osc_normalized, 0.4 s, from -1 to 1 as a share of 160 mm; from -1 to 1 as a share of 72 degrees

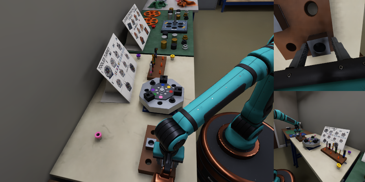R 540 406 866, 0 -1 -100, -100 4 0, 58. Camera 557 710 1573, 19 -70 -69, -98 -19 -7

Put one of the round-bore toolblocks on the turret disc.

[0.000, -0.001, 0.016, 0.005, 0.001, 0.000, 0.42]
